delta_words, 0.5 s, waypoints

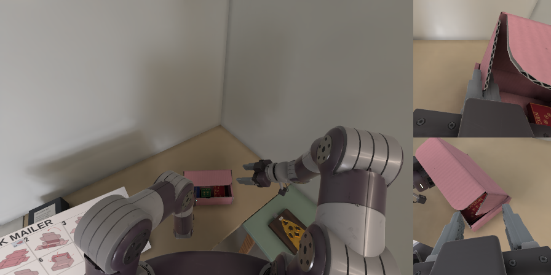R 153 600 407, -62 66 41, 48 -9 87, 60. L -100 718 440, -7 19 98, 100 -5 8, 6. Base. Camera 827, 0 69 72, 100 0 0

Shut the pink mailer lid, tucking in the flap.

R left 114 up 10 away 20 tipnear 7 ccw 23 tipright 5 L away 1 tipaway 0 close 6 B500500500
